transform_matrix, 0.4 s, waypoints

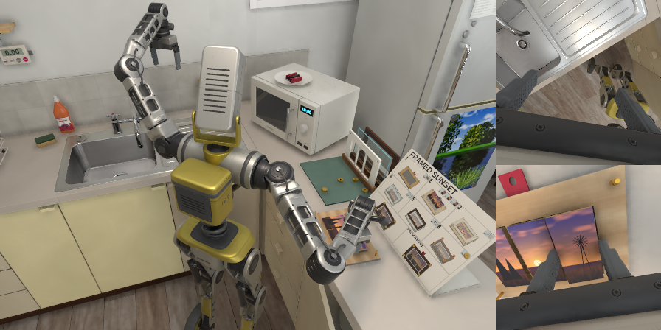R 166 -473 35, 9 3 -100, -77 -64 -9, 55. L 340 442 500, 0 0 -100, 0 -100 0, 110. Base. Camera -713 -527 1007, 70 39 -60, 48 -88 -1
right matrix: 0.636 -0.766 0.087 0.166 -0.771 -0.636 0.035 -0.473 0.028 -0.089 -0.996 0.035; gripper: 0.055
left matrix: 1.000 0.000 0.001 0.340 0.000 -1.000 0.000 0.442 0.001 0.000 -1.000 0.500; gripper: 0.110
base: 0.000 0.000 0.000

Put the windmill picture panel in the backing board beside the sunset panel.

right matrix: 0.636 -0.767 0.085 0.164 -0.771 -0.635 0.035 -0.473 0.027 -0.088 -0.996 0.031; gripper: 0.045
left matrix: 1.000 0.000 0.000 0.340 0.000 -1.000 0.000 0.442 0.000 0.000 -1.000 0.500
